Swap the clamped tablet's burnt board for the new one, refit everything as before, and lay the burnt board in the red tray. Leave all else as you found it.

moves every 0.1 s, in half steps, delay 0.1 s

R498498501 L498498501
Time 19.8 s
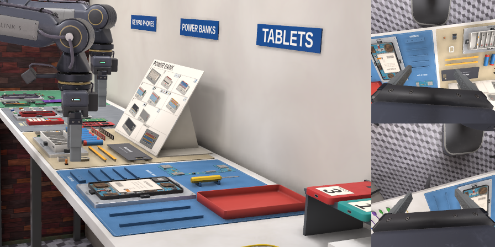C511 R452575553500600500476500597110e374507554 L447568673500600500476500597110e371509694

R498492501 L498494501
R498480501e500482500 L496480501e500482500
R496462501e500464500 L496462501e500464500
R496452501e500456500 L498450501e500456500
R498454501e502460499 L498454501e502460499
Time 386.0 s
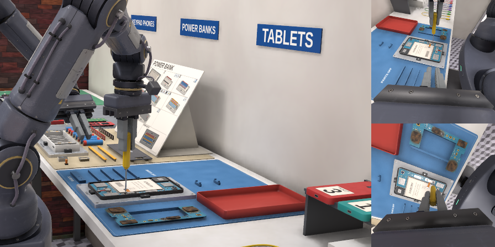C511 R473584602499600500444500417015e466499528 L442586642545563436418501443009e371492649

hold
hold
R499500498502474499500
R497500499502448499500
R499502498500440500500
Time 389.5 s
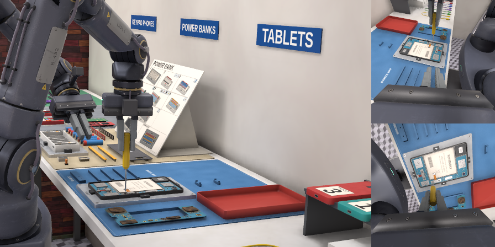C511 R473584602500600500589500546015e448491536 L442586642545563436418501443009e371492649

R499498496500382500500
R499498496500384500500
R499500498500384500500
R497500499500382500500
R497498499500384500500
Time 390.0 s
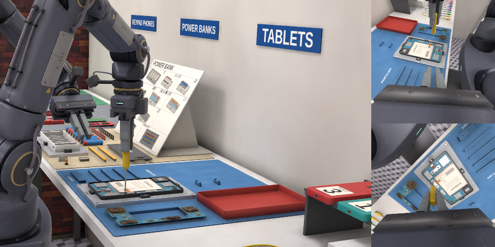C511 R473584602501600500486500599015e453493533 L442586642545563436418501443009e371492649

R497498499500384500500
R499498498500382500500
R499500498500382500500
R499500498500384500500
R497500499500382500500
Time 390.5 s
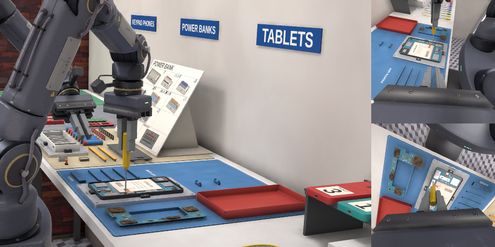C511 R473584602500600500409500542015e457495531 L442586642545563436418501443009e371492649

R497498499502382499500
R497498499502384499500e526512488
R497498499500384500500
R499500498500384500500
R499500498500390500500
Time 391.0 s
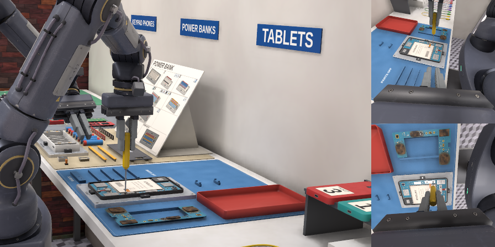C511 R473584602499600501422500437015e464498528 L442586642545563436418501443009e371492649

R497498497500432500500
R497498499500474500500
hold
hold
R499500496500476500500
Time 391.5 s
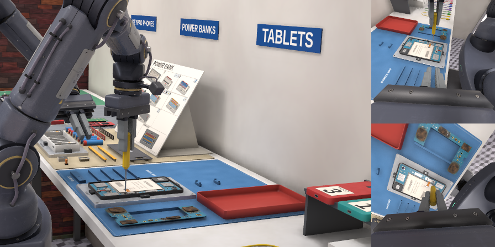C511 R473584602499600500446500416015e466499528 L442586642545563436418501443009e371492649

R499502496502452499500
R499502498502442499500
R499502498500446500500
R497506499500466500500
R497508499500496500500
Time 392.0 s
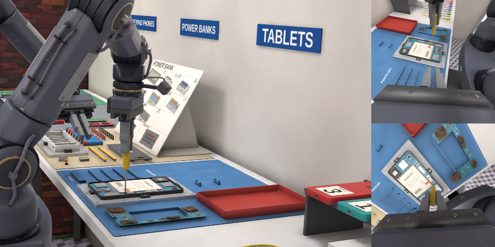C511 R473585602499600500486500401015e468500527 L442586642545563436418501443009e371492649

R499504498500548500500
R499504498500594500500
R499504498500614500500
R500504500500618500500
R499504498500620500500
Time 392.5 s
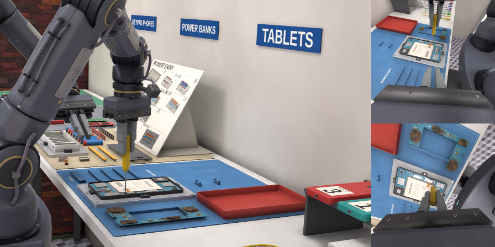C511 R473585602499600501421500439015e464497529 L442586642545563436418501443009e372492649

R499504498500620500500
R499504496500620500500
R499504496500620500500
R499504498500620500500
R499504498500620500500
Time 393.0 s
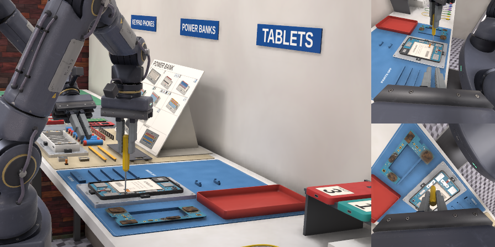C511 R473585602501600501415500553015e457494531 L442586642545563436418501443009e372492649

R499504498500620500500
R499504498500620500500
R499504498501620502500
R499504496501618502500
R497504497500618500500
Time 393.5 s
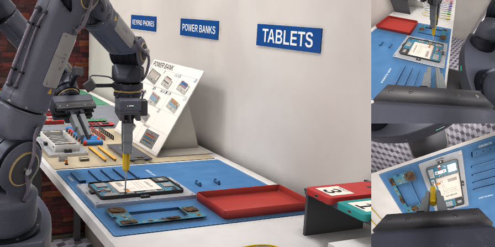C511 R473585602501600500499500600015e452492534 L442586642545563436418501443009e372492649

R497504497500620500500
R497504499500622500500e488498509
R499504498500622500500
R499504498502618499500
R497504497502620499500
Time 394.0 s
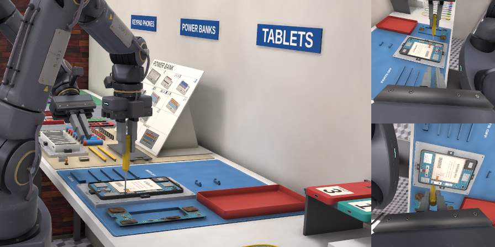C511 R473585601500600499589500546015e448491536 L442586642545563436418501443009e371493649

R497504499502622499500
R499502498500604500500
R499496498500528500500
R499490498500444500500
R499490498502402499500
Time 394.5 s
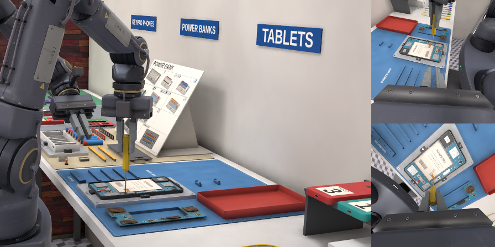C511 R473584602500600499599500513015e446491537 L442586642545563436418501443009e371493649

R499494498500386500500
R499498498500382500500
R499500498500382500500
R497500499500382500500
R497498499500382500500
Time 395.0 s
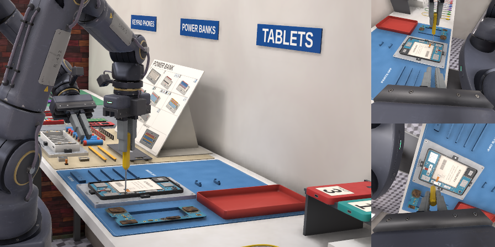C511 R473584602501600500542500591015e450492534 L442586642545563436418501443009e371493649

R499498498500382500500
R499498498500384500500
R497500499500382500500
R497500499500382500500
R499498498500382500500
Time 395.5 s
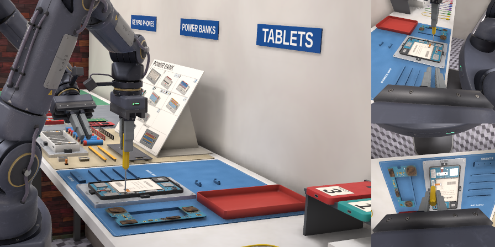C511 R473584602501600501437500578015e455494532 L442586642545563436418501443009e371493649

R499498498500382500500
R497500499500380500500
R497500497500382500500
R499498496500382500500
R497498499502384499500
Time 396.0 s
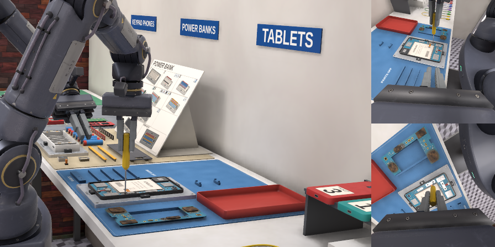C511 R473584602499600501403500477015e460496530 L442586642545563436418501443009e371493649

R499498498502384499500
R499500498500390500500e527514492
R499500498500430500500
hold
hold
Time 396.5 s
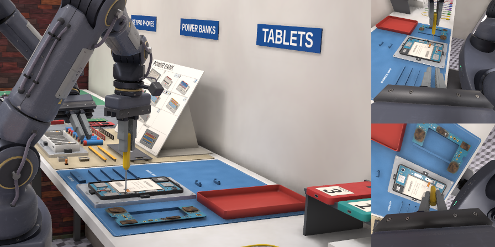C511 R473584602499600501444500417015e465498528 L442586642545563436418501443009e371493649

R497498499499500498500
hold
hold
R499502498501452502500
R497504497501412502500
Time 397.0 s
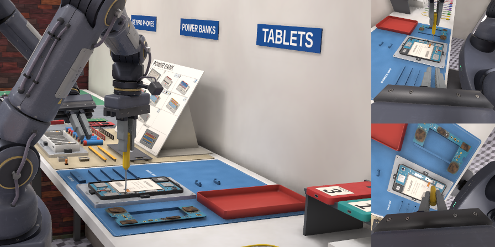C511 R473584602499600500456500410015e466499528 L442586642545563436418501443009e371493649

R499508496502436499500
R499510498502486499500
R500508500500546500500
R500508500500596500500
R498508501500614500500
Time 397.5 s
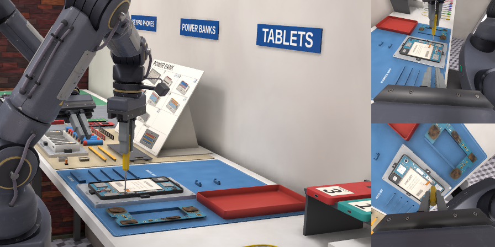C511 R473585602499600500451500413015e465499529 L442586642545563436418501443009e371493649

R499508498500622500500
R499508498500624500500
R499508498500622500500
R499508498500620500500
R499508496500622500500
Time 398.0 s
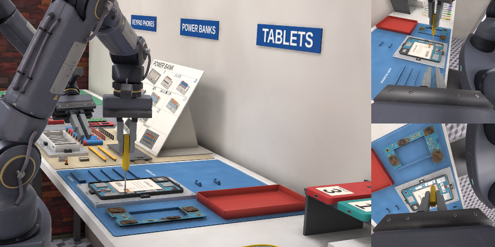C511 R473585602500600501400500506015e459495531 L442586642545563436418501443009e371493649

R499508496500622500500
R499506498501608502500
R499498498501548502500
R497492499500488500500
R497490499500478500500
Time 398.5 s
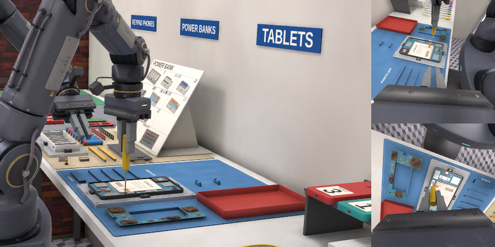C511 R473584602500600501421500561015e456494532 L442586642545563436418501443009e371493649

R499494498
R499498498500498500500
hold
hold
R493496498500458500500
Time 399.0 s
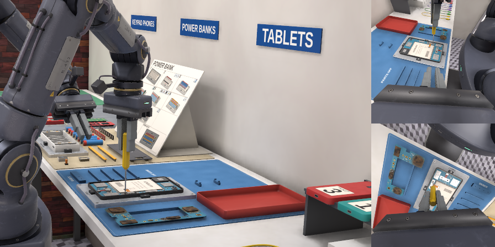C511 R473584602500600501419500558015e456494531 L442586642545563436418501443009e371493649

R489492500500414500500
R484492502502400499500
R478494504502400499500
R474496505500398500500
R474498505500396500500
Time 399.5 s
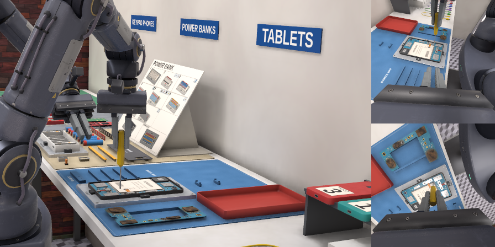C511 R468582603500600501404500472015e459495530 L442586642545563436418501443009e371493649

R476500505500398500500e522510501
R475500503500398500500e523512500
R479504501500396500500
R487504500502404499500
R494502500502442499500
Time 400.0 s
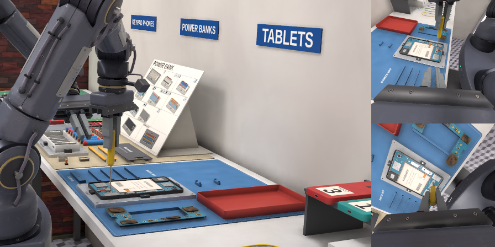C511 R463583604499600501467500405015e464498530 L442586642545563436418501443009e371493649

R497500499500480500500
hold
hold
hold
R497502497500468500500
R497506497500440500500
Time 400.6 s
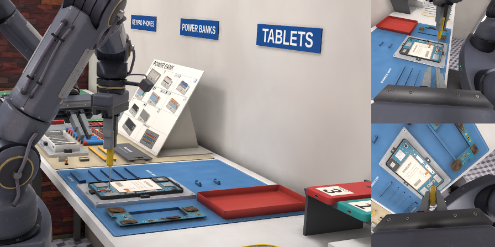C511 R463583604499600500485500401015e466499530 L442586642545563436418501443009e371493649

R499508498500456500500
R499506498502492499500
R499506498502548499500
R499506498500596500500
R500506500500616500500
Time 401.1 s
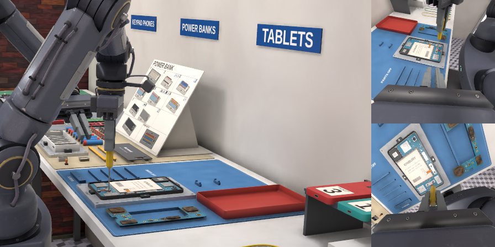C511 R463584604499600500480500402015e465498531 L442586642545563436418501443009e371493649

R500506500499618498500
R499506498500620500500
R499506496500624500500
R500506496500622500500
R500506496500622500500
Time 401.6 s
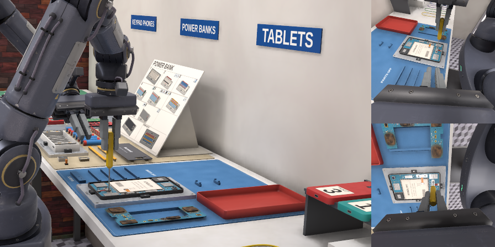C511 R463584604500600501403500475015e457495532 L442586642545563436418501443009e371493649

R501506497498618501500
R501506497498620501500
R499506496500624500500
R499506496500622500500
R499506496500620500500
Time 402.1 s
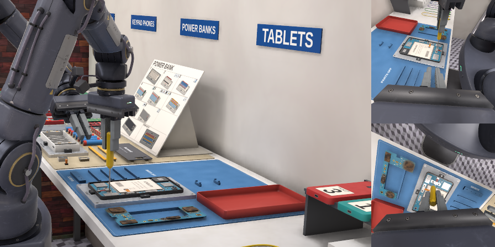C511 R463584604501600501434500576015e452492534 L442586642545563436418501443009e371493649

R499506496501622502500
R499506496501620502500
R497506497501622502500
R497506497500622500500
R497506497501620502500
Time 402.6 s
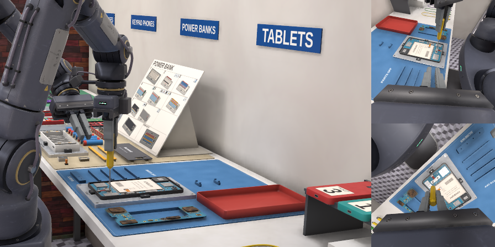C511 R463584604502600500549499587015e446491536 L442586642545563436418501443009e371493649

R497506497501622502500
R497506499501622502500
R497506499501622502500
R497504499501606502500
R497498499502528499500
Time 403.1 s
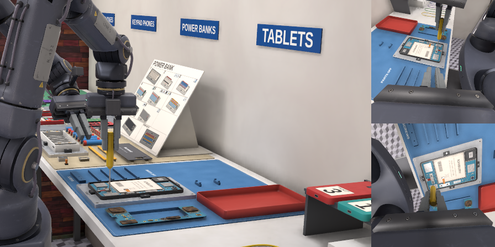C511 R463584604500600499600500499015e441490539 L442586642545563436418501443009e371493649

R497492499502446499500
R499492498500402500500
R499496498500388500500
R499498498500384500500
R499498498500382500500
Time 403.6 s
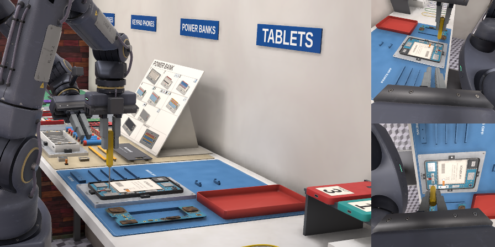C511 R463583604501600500576500564015e445490536 L442586642545563436418501443009e371493649

R499498498500382500500
R499498498500384500500
R499500498500382500500
R499500498500382500500
R497498499500384500500e527508492
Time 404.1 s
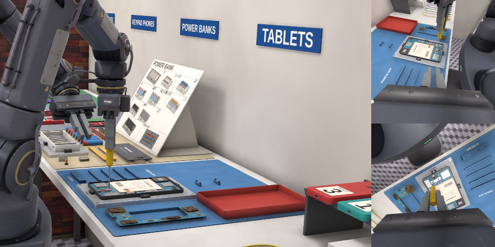C511 R463583604501600500465500594015e450492534 L442586642545563436418501443009e371493649

R497498499500384500500
R499500498500384500500
R497500499500380500500
R497498499500382500500
R499498498500382500500
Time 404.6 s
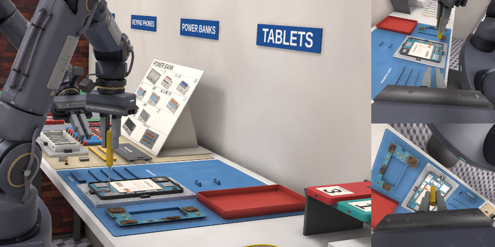C511 R463583604500600501402500521015e456494532 L442586642545563436418501443009e371493649

R499500498500382500500
R497500499502382499500
R497498497502384499500
R499498496499390498500
R499500496500432500500
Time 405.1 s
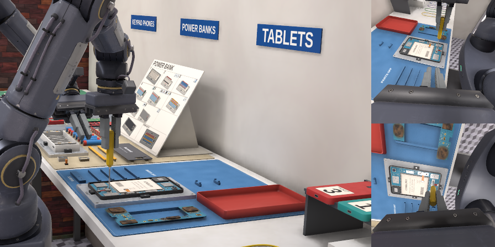C511 R463583604499600501437500422015e462497531 L442586642545563436418501443009e371493649

hold
R497498499500496500500
hold
hold
hold
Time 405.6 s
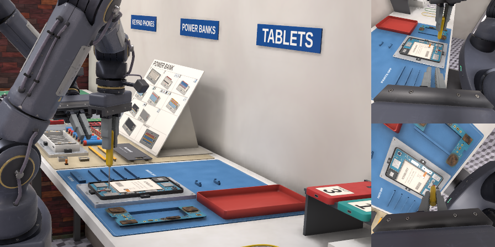C511 R463583604499600500455500411015e463497531 L442586642545563436418501443009e371493649

R499500498500476500500
R499502498502452499500
R499504498502442499500
R499504496499446498500
R499504496500468500500
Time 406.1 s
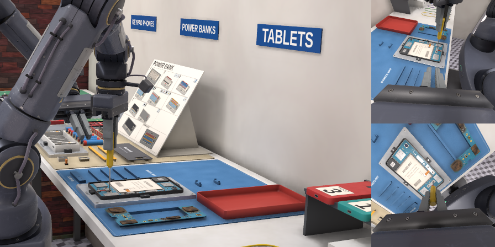C511 R463584604499600501488500401015e465499531 L442586642545563436418501443009e371493649

R497506499500496500500
R497506499500548500500
R499506498500594500500
R500506500500614500500
R500506500500618500500
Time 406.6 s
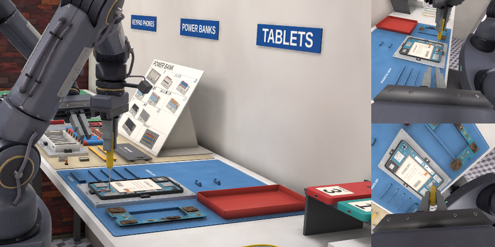C511 R463584604500600500444500417015e462497532 L442586642545563436418501443009e371492649

R499506498502620499500
R499506498502622499500
R499506498500618500500
R501506497500618500500
R501506497502620499500
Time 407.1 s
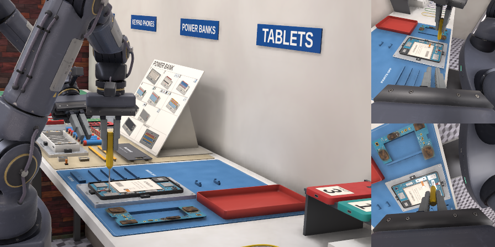C511 R463584604500600500400500502015e456494533 L442586642545563436418501443009e371493649

R501506497502620499500
R501506497500620500500
R499506498500618500500
R499506498500622500500
R499506496500620500500
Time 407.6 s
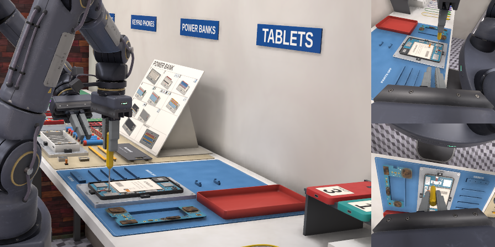C511 R463584604500600500458500591015e450492535 L442586642545563436418501443009e371493649

R499506496500618500500
R499506496500620500500
R499506496500620500500
R499506496500620500500
R499506496500620500500
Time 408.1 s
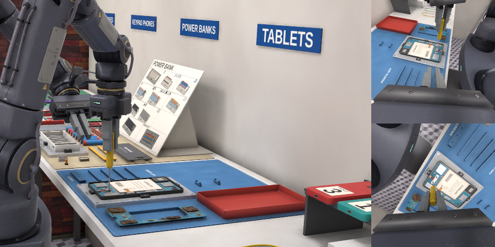C511 R463584604500600500562500579015e444490537 L442586642545563436418501443009e371493649

R499506496500618500500
R499506498500620500500
R497504499500604500500
R499498498500528500500
R499492498500444500500
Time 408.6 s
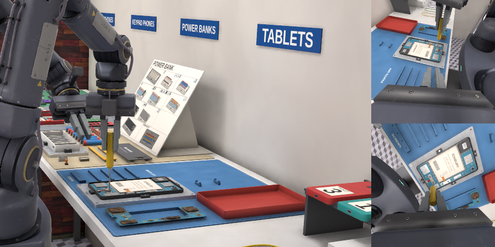C511 R463584604500600500600500494015e440490539 L442586642545563436418501443009e371493649

R499492498500402500500
R499496498500386500500
R499498498500384500500
R499498498500384500500
R499498498500382500500
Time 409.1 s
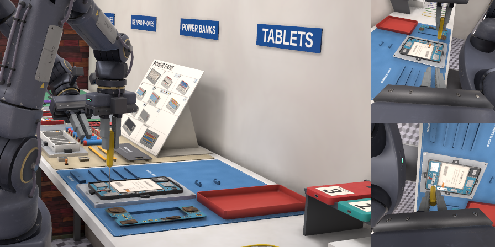C511 R463583604500600500563500578015e445490536 L442586642545563436418501443009e371493649

R499500498500382500500
R499500498500382500500
R497498499500380500500
R497498499500382500500
R497498499500382500500
